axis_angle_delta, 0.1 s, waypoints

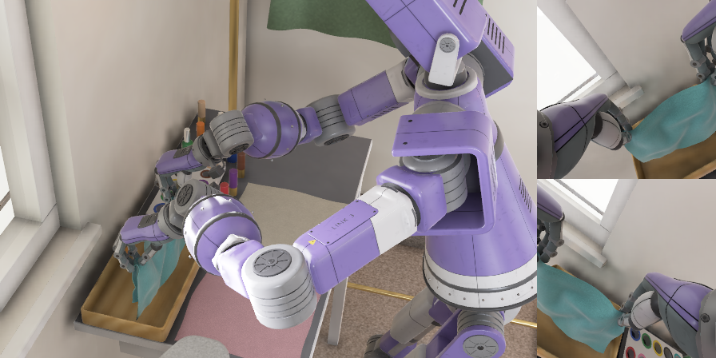R 542 32 160, 9 1 -100, 100 0 9, 0, tips 16 39 126, 23 51 126, 4 50 125, -13 47 122. L 534 214 160, 9 0 -100, -100 -1 -9, 0, tips 15 -49 122, 21 -62 125, 4 -66 125, -12 -60 122. Base. Camera 66 1254 1281, 17 -76 -63, -97 -25 4

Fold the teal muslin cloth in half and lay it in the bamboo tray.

right position: -3.3 0.0 1.4; rotation: -0.03 1.00 -0.01 2.5; gripper: 0.1; thumb: 0.0 2.1 -0.8; index: -0.3 -1.2 -0.5; middle: 0.0 -0.5 -0.3; ring: 0.0 0.1 0.0
left position: -3.3 0.1 1.4; rotation: 0.02 1.00 -0.08 2.7; thumb: 0.3 -0.8 -0.3; index: -0.1 0.8 -0.3; middle: 0.0 0.1 -0.1; ring: 0.0 0.0 0.0
base: 0.0 0.0 0.0
